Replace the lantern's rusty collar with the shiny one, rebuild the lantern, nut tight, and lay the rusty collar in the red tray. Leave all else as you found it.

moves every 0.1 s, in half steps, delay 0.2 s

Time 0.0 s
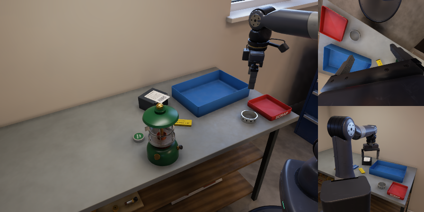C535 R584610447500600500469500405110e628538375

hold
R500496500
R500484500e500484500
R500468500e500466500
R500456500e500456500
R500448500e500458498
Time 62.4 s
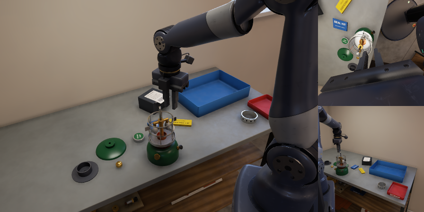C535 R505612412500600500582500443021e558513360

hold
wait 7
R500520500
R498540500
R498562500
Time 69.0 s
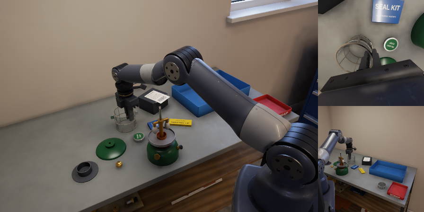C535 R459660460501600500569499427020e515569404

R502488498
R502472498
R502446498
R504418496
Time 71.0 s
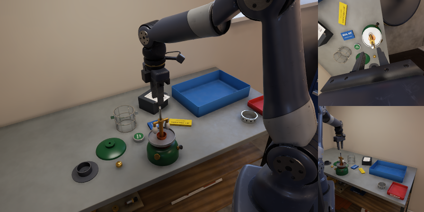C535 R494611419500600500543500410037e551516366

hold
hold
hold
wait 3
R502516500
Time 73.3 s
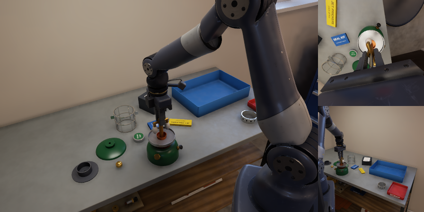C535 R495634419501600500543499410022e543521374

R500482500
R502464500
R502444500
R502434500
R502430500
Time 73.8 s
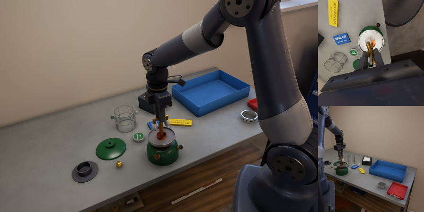C535 R495627419501600500543500410022e546519371

R502430500
R502430500
R500428500
R502430498
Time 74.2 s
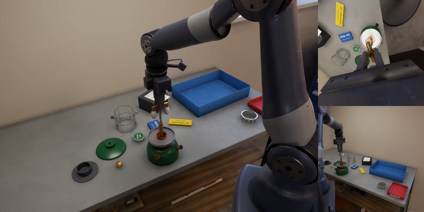C535 R495612419501600500543500410022e551516366

R502432498
R502432500
R504438504
R516458512
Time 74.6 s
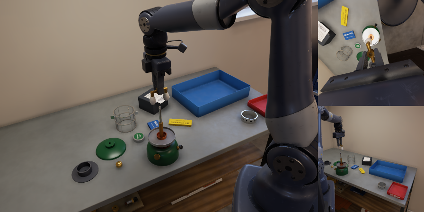C535 R495597419501600500543500410022e555514363

R527488523
R541524537
R549552545
R555568549
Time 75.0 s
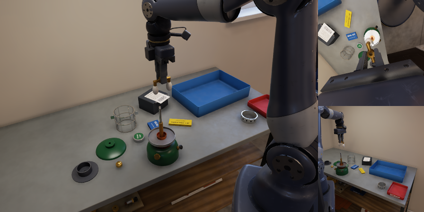C535 R500594424501600500543500410022e557514364

R551574547
R547580543
R543584539
R537586533
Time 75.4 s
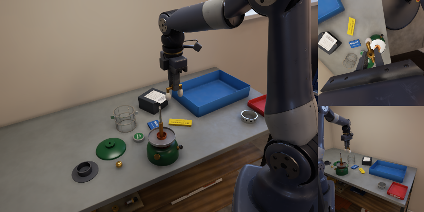C535 R511610434501600499543499410022e556516371

R533592529
R529592525
R525596523
R518596518
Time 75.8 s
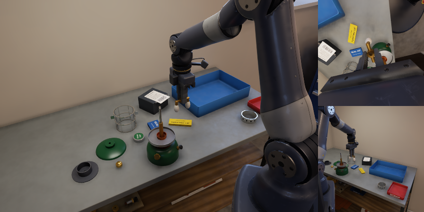C535 R519630441501600499543499410022e553521382

R514600512
R512600508
R508594506
R502570504
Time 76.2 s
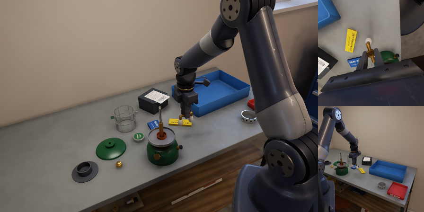C535 R522653444501600499543499410022e548530394

R500546502
R500528500
R502518498
R502510498
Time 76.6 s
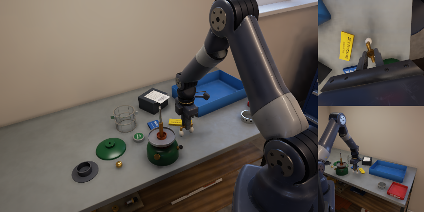C535 R522665444501600500543500410022e545536401

hold
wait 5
R500500500500500500515
hold
hold
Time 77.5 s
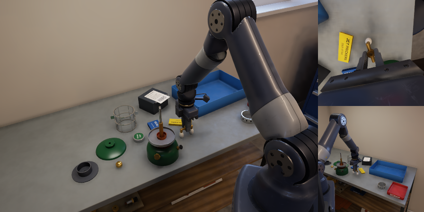C535 R522666444501600500543499410022e545537401

hold
hold
hold
R500488498
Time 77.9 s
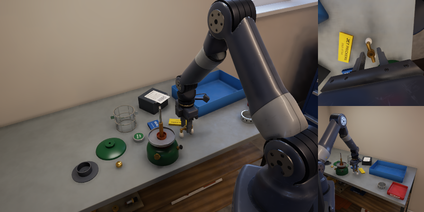C535 R522666444501600500543499410037e545537401

R500470498
R500442496
R498416494502500498500
R492398488502500494500
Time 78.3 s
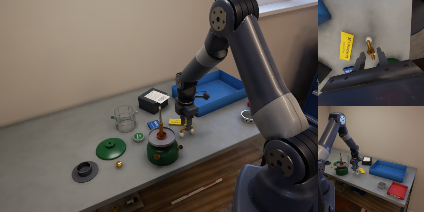C535 R522657444501600500543500410037e546533398

R482394480504500490500
R471400471506500486500
R465408463508500482500
R459412459510500480496
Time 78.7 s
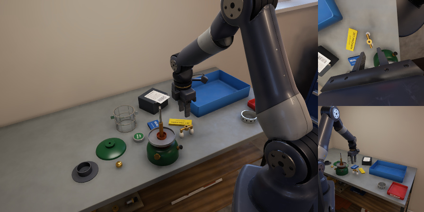C535 R518637440508600503543500410037e549523384

R453418455509500478500
R449422451511500476500
R445424449513500474500
R449440449511500474500
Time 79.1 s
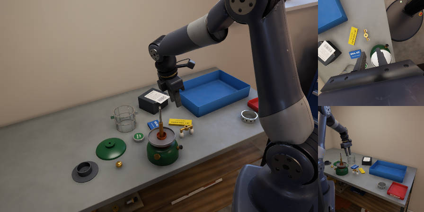C535 R508619430524596512543500410033e546519372

R451456451509500474500
R461482463508500480500
R477508479506500490500
R492518490502500496500
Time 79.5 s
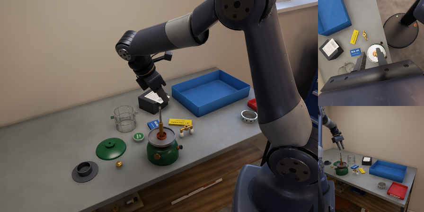C535 R497609420541589519543500410033e538521367

hold
hold
hold
hold
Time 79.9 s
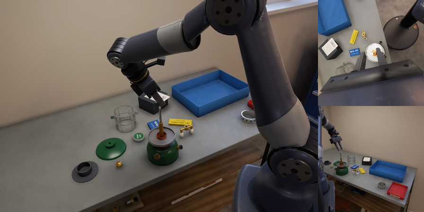C535 R496611419543588520543500410033e536522367

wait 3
R500516500
R500534500
R500554500
R502566500
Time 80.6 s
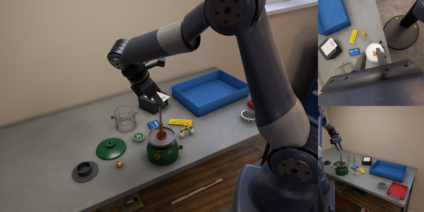C535 R496615419543588520543500410033e535523368

R502572500
R502572500500500500500
R500568500
R500558500
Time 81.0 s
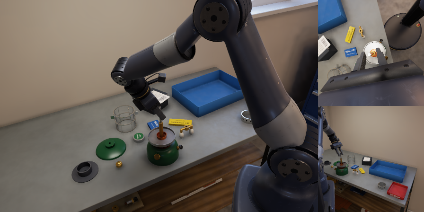C535 R496630419543588520543500410033e529527372

R502538500
R502518500
R502506500
hold
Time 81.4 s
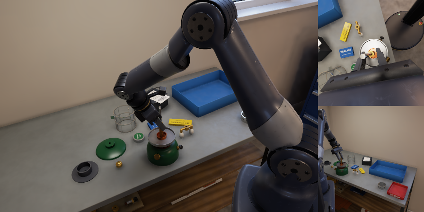C535 R496640419543588520543500410033e525531374

R502500500500500500476
hold
hold
hold
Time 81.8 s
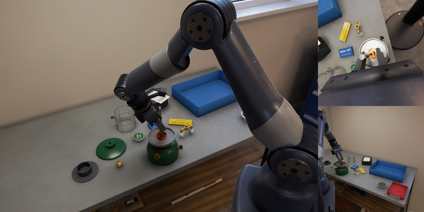C535 R496640419543588520543500410023e525531374

hold
hold
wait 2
R500480500
R500460500
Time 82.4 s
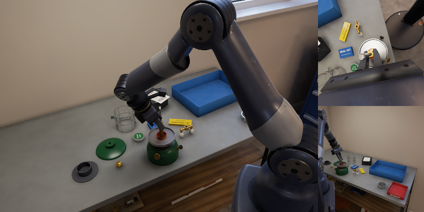C535 R496640419543588520543499410015e525531374

R502442500
R502432500
R502428500
R502428498
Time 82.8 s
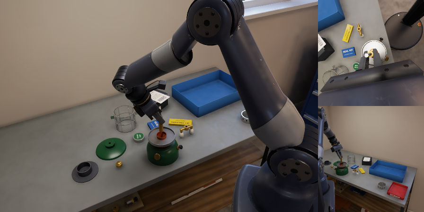C535 R496629419543588520543500410015e530527371

R502426498
R502426500
R502428500
R502428500
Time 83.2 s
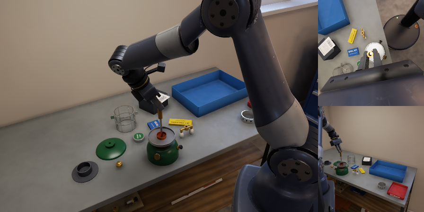C535 R496613419543588520543500410015e536522368

R502428498
R500434498
R488456492
R474488487
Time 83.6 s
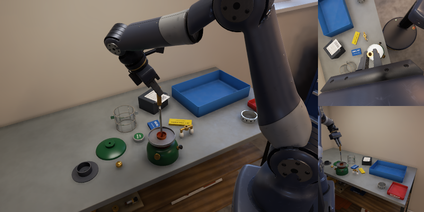C535 R495598419543588520543500410015e540520365

R457528479500498500500
R447560475
R443578473
R445584473
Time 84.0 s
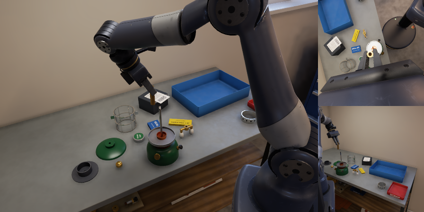C535 R487603415543588521544500410015e533523365

R451590475
R455592477500498502500
R462596481
R468598485
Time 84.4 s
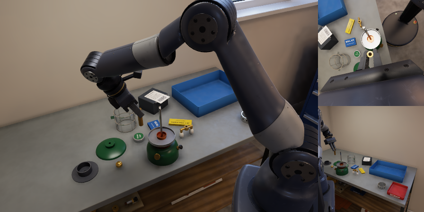C535 R475622409543588521544500410015e520532367

R474600487
R480600488
R486600492
R490598496500498500500
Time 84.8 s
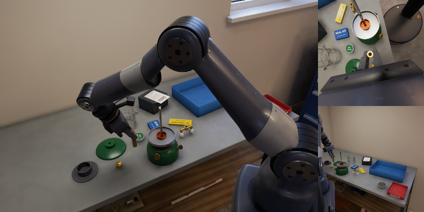C535 R469645406543588521545500410015e509543369

R496578498
R500552500
R502532500
R502520500
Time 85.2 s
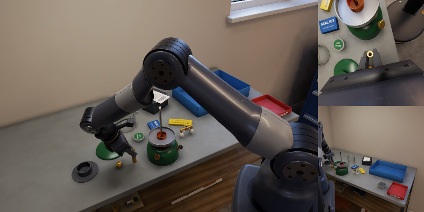C535 R468662405543588521545500411015e502553371

hold
R502500500
R502498500
hold
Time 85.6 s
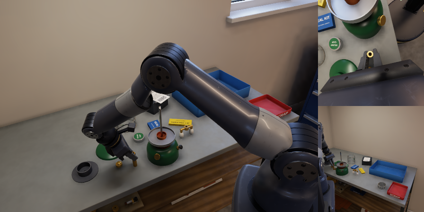C535 R468665405542588521545500411015e502555371

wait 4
R502498500500500500517
hold
hold
hold
R502496500
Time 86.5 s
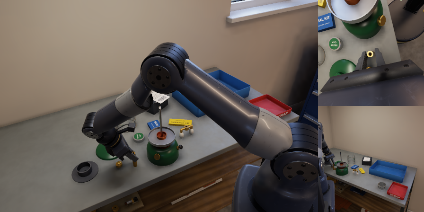C535 R468665405543588521545500411032e501555371

R502484500
R502466500
R502438500
R504414500
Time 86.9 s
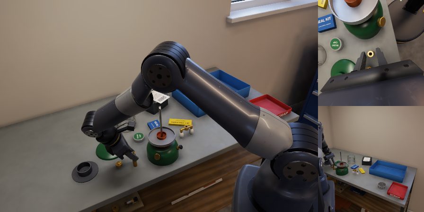C535 R468661405542588521545500411032e503553370

R508402500
R514400500
R522404501
R530404501
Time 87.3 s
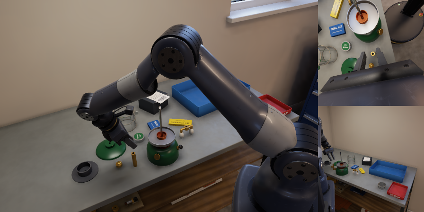C535 R469642405542588521545500411032e510542368

R544410503
R558418503500498500486
R572430504
R582442504500498500500
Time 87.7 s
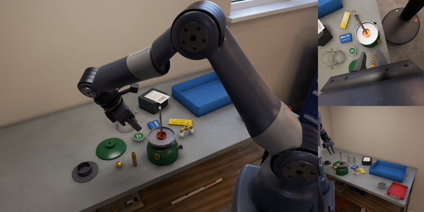C535 R478622406542588522546500411026e523529365

R586460506
R588470506500498498500
R570482504
R546492501
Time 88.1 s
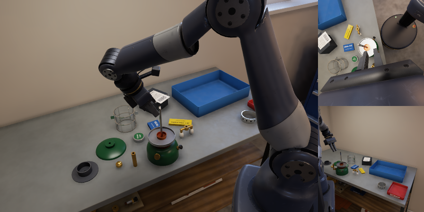C535 R498612407542588522548500412018e539519361

R522498501500500500500
hold
hold
hold
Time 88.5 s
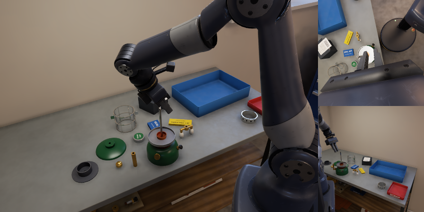C535 R502612407542588522548500412018e543517360

R502498500
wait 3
R500518500
R502538500
R502558500
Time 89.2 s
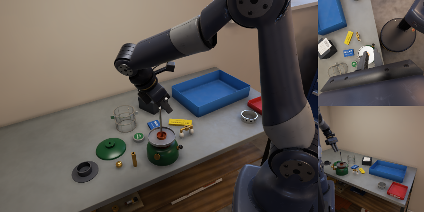C535 R502612408542588522548500412018e542517361

R500570500
R500576500
R502580500
R502580500
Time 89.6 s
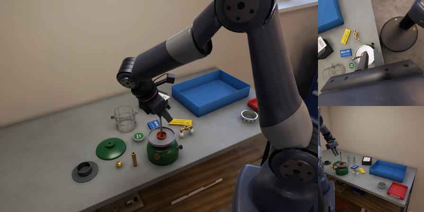C535 R502625407542588522548500412018e536521364

R500576502
R500574502
R500564500
R502542498
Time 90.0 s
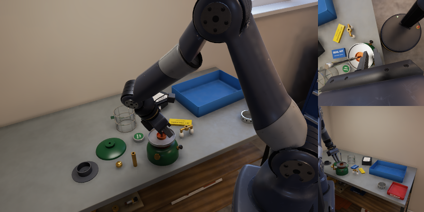C535 R502643408542588522548500412018e526528369

R502522500500500500482
R502508500
R500504500
hold
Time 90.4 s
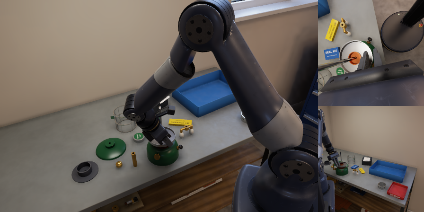C535 R502651407542588522548499412008e523531371

hold
R502490502
R502476502
R502454500
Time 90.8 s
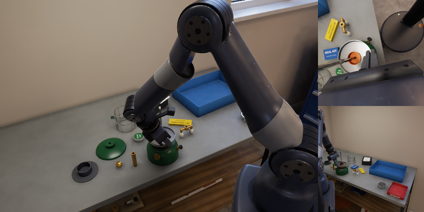C535 R502651407542588522548499412003e523531371

R502436500
R502428500
R502428500
R502426500
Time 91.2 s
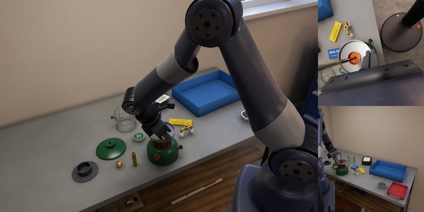C535 R502639407542588522548499412003e530525367

R502426500
R502428500
R502428500
R502430500
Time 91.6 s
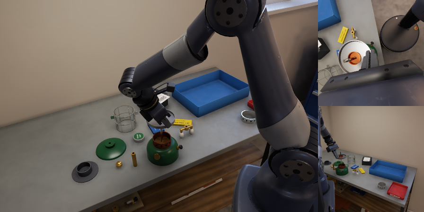C535 R502623407542588522548499412003e538520363

R506436502
R516448508
R528464517
R545482527
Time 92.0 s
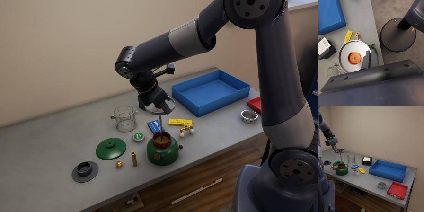C535 R503611408542588522548499412003e545517360

R559498535
R563510538
R563516540
R561520539
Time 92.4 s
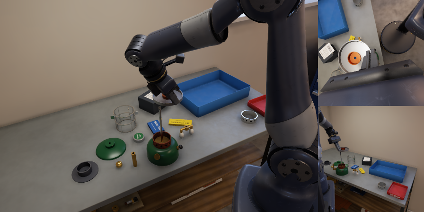C535 R513608414542588522548499412003e551515360

R561522539502502500500
R559526537
R559528535
R559532537
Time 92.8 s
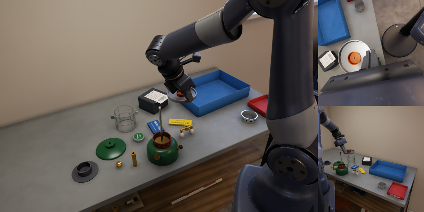C535 R526613423542588522547499412003e555514363

R557536537
R553540533
R551544531
R547546529
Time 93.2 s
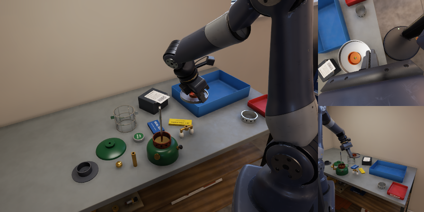C535 R538621431542588522547499412003e556515368

R545550529502502500500
R541554525
R537558523
R533562521
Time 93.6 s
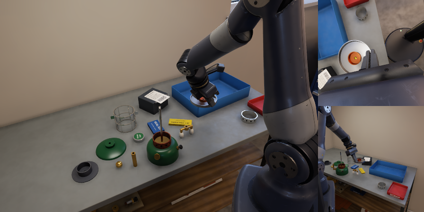C535 R549632437542588522546500411003e555518377

R530564517
R524566515
R520570514
R516572510
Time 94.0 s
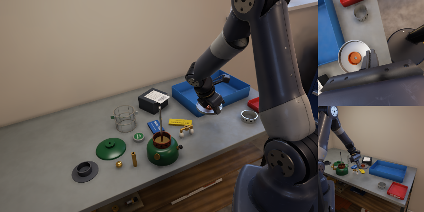C535 R556646442542588521546500411003e553524388

R512570508
R508568506
R506566504
R504552500
